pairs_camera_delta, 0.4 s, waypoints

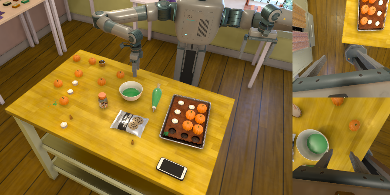R -67 -173 1543, -1 71 70, 20 -69 70, 71. L 600 -226 1308, -2 71 71, -98 -15 12, 128. Base. Camera 1075, 2 -71 -71

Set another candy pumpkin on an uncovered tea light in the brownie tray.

R: position x=-118 y=-27 z=+77 rotation rx=+0.2 ry=-0.1 rz=+0.3 | L: position x=+0 y=+0 z=+0 rotation rx=+0.0 ry=+0.1 rz=-0.1 | base forward=+0 left=+0 turn_left=+0.0
